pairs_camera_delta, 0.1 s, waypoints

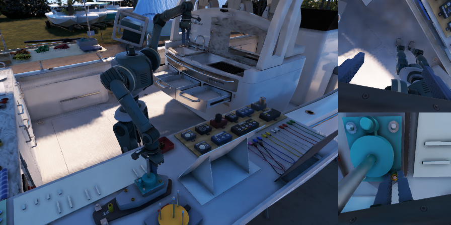R -77 281 1052, 1 86 51, -71 -35 61, 12. L 116 -512 1525, 0 86 51, -31 48 -82, 110. Base. Camera 865, 0 -86 -51

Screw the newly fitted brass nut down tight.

R: position x=-1 y=+0 z=+0 rotation rx=+0.1 ry=+9.2 rz=+5.5 grip=-3 | L: position x=+0 y=+0 z=+0 | base forward=+0 left=+0 turn_left=+0.0
